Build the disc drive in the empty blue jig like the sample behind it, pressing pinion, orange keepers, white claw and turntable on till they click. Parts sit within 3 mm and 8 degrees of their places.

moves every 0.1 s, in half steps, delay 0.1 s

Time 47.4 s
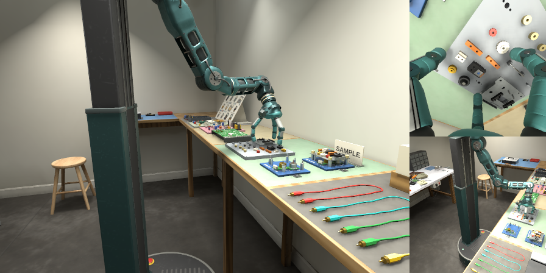C512 R570556504500600500453500588111t500436653i555532652m445532653e505492486

R504504578500444500500
R504504578502444500500
R503504580502442500500
R504506578502442498500
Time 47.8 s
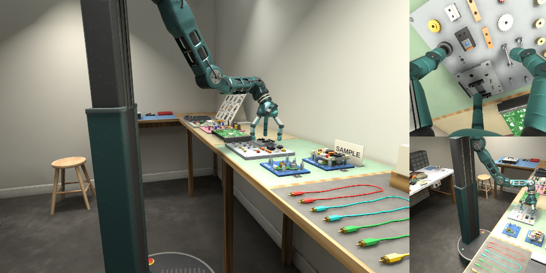C512 R571557520499600500422499562111t500436653i555532652m445532653e505490491

R504510576502446498500
R503512562502456500500
R502514545500468500500
R502510523500484498500
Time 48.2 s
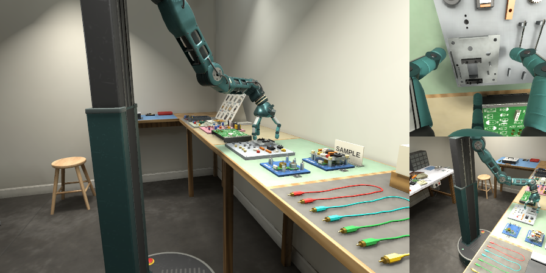C512 R572559534499600500405499531111t500436653i555532652m445532653e506487497

hold
R500500500502500500500
hold
hold
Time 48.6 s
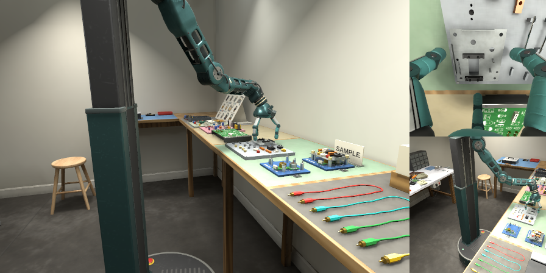C512 R572560536499600500404499527111t500436653i555532652m445532653e507487498

R500516500
R498530500500500498500
R498532498
R498524498
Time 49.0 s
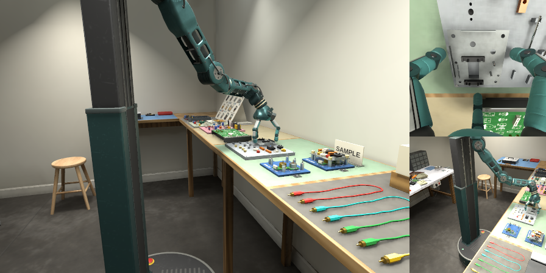C512 R572563536500600500404500527111t500436653i555532652m445532653e507486499

R500514500
hold
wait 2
Rt500508500i495497500m504497500
Rt500514500i490494500m509495500
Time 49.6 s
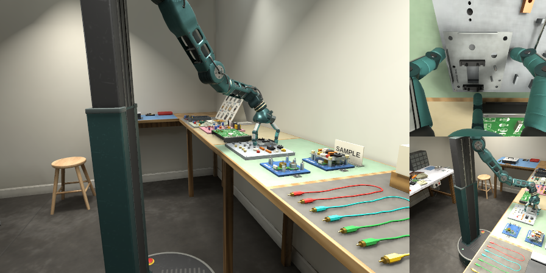C512 R572566536500600500404500527111t500436653i556532652m445532653e508485500

Ri489494500m510494500
Rt500495500i499500500m510494500
Rt500497500i495497501m503498500
Rt500506500i486492500m507496500
